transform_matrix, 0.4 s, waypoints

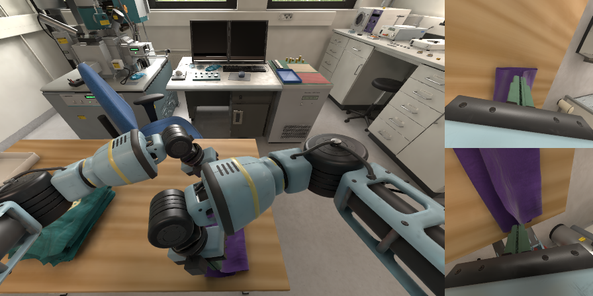R 268 16 51, -17 -35 -92, 3 -94 35, 2. L 527 27 50, 11 -45 -89, 3 -89 46, 2. Base. Head 0 45. Camera 194 0 516, 71 0 -70, 0 -100 0
right matrix: 0.985 0.027 -0.168 0.268 -0.033 -0.937 -0.346 0.016 -0.167 0.347 -0.923 0.051; gripper: 0.002
left matrix: 0.993 0.032 0.112 0.527 0.079 -0.889 -0.452 0.027 0.085 0.458 -0.885 0.050; gripper: 0.002
base: 0.000 0.000 0.000
head: 0.001 0.782

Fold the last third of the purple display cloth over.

right matrix: 0.991 0.027 -0.128 0.267 -0.036 -0.885 -0.465 0.030 -0.126 0.465 -0.876 0.029; gripper: 0.000
left matrix: 0.994 0.035 0.105 0.526 0.084 -0.857 -0.508 0.040 0.073 0.513 -0.855 0.028; gripper: 0.000
